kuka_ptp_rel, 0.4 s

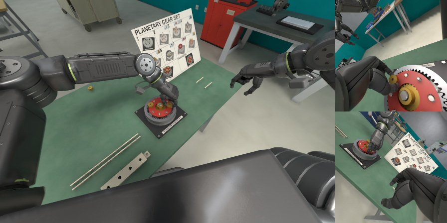R joints 124 106 -102 133 101 -74 -6, 352 -341 182, 1 0 -100, 82 58 1, 25, tips 12 13 105, 12 66 106, 5 36 62, -9 33 55, -18 33 50. L joints 95 16 -101 94 122 -54 -51, 409 -89 82, 1 1 -100, 46 89 1, 11, tips 14 -23 104, 13 -55 105, 6 -38 53, -9 -36 47, -18 -35 43. Torso joints 647. Base. Head -13 57. Camera 121 -17 484, 53 -12 -84, -22 -98 0

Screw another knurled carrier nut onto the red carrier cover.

R: PTP_REL {A1 -0.09, A2 0.19, A3 -0.09, A4 0.29, A5 -0.20, A6 0.15, A7 0.06}
R: GRIP(25.1)
L: PTP_REL {A1 -1.21, A2 -1.10, A3 1.14, A4 -2.28, A5 1.13, A6 -3.80, A7 -4.94}
L: GRIP(0.0)
L: SET_thumb({thumb_x 0.5, thumb_y 10.0, thumb_z 3.2})
L: SET_index({index_x -1.0, index_y -8.9, index_z 4.2})
SET_torso({t1 1.6})
